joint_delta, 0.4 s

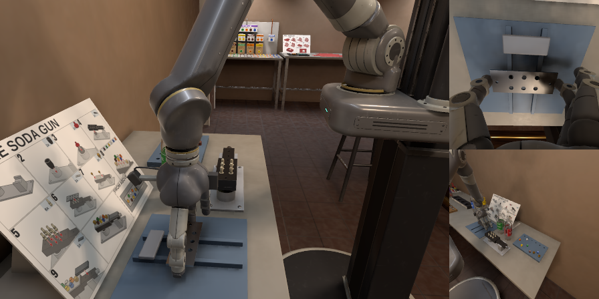R joints -37 48 11 99 -26 40 130, 456 399 44, 0 -1 -100, 11 -99 1, 125, tips 0 -76 177, 30 104 172, 0 73 179, -30 103 172. Torso joints 761. Base. Camera 298 879 451, 15 -91 -39, -98 -17 2

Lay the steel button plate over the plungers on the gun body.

R523395508603516500482485t500521502i500495503m500468501r500492503 B500500500
